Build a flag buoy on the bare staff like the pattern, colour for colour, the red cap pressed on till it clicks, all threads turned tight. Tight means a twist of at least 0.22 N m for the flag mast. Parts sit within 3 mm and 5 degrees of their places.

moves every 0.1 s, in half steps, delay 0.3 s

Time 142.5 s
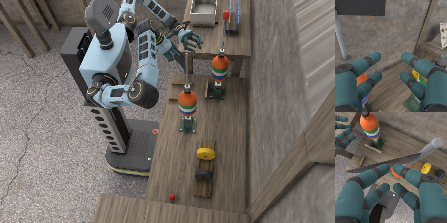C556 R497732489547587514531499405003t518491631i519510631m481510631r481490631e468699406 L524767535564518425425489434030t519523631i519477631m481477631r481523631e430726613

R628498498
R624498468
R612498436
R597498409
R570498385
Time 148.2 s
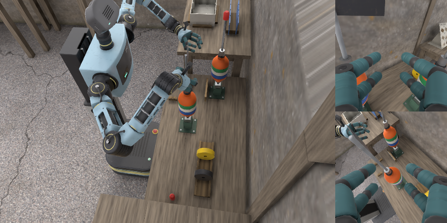C556 R508728439532568566572528437046t519469631i519531631m481531631r481469631e437730365 L524767535563518425425489434030t519523631i519477631m481477631r481523631e430726613

R483594401500510502500
R480598404498512500500
R479602408498516500500
R475604411496518501500
R472604416494520501500
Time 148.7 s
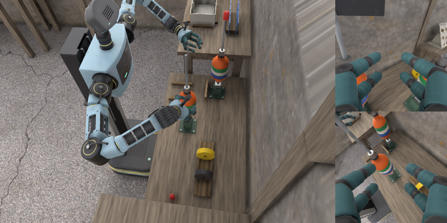C556 R506747416534566567570530435046t519469631i519531631m481531631r481469631e416733360 L524767535563518425425489434030t519523631i519477631m481477631r481523631e430726613

R471608419494522501500
R470608423492524502500e458486507
R469612425492526500500e463490507
R465612428492528500500
R464614433490532501500
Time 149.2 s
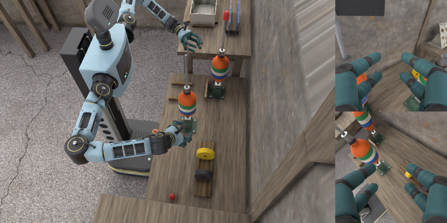C556 R501770397542567561560529426046t519469631i519531631m481531631r481469631e401728360 L524767535563518425425489434030t519523631i519477631m481477631r481523631e430726613

R463616437488534501500
R462616440486538502500
R461618444485540500500
R460616448485542500500
R459616453483544498500
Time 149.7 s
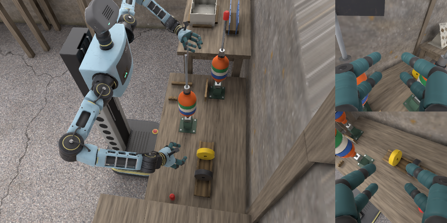C556 R495794381554570546543525413046t519469631i519531631m481531631r481469631e395726362 L524767535563518425425489434030t519523631i519477631m481477631r481523631e430726613

R462612458483546498500
R465608461481546499500
R464610466483546498500
R462616466483544498500
R461622469483540498500
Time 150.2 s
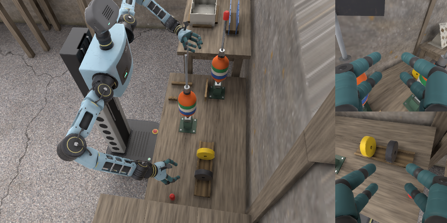C556 R487820369565574520514514402046t519469631i519531631m481531631r481469631e395728362 L524767535563518425425489434030t519523631i519477631m481477631r481523631e430726613

R463626468485534500500
R468628471489522499500
R477624475496512499500
R490604484
R501576489
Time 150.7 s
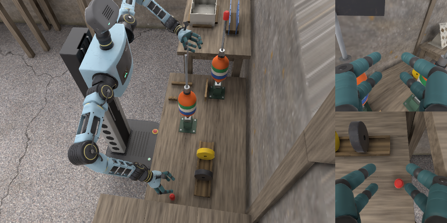C556 R480845361567574491484502401046t519469631i519531631m481531631r481469631e405738360 L524767535564518425425489434030t519523631i519477631m481477631r481523631e430726613

R505542497
R504518499
hold
hold
hold
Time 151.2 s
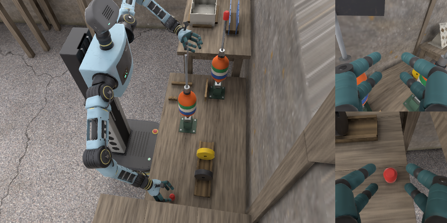C556 R478865356567573486479501402046t519469631i519531631m481531631r481469631e412754363 L524767535564518425425489434030t519523631i519477631m481477631r481523631e430726613

hold
hold
R502498501
hold
hold
hold
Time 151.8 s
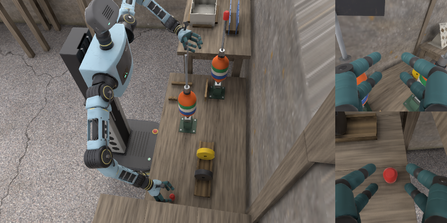C556 R478866357567573486479501402046t519469631i519531631m481531631r481469631e413755363 L524767535564518425425489434030t519523631i519477631m481477631r481523631e430726613

hold
R506514500
R515528500498502499500
R522538498
R524536496
R523530494
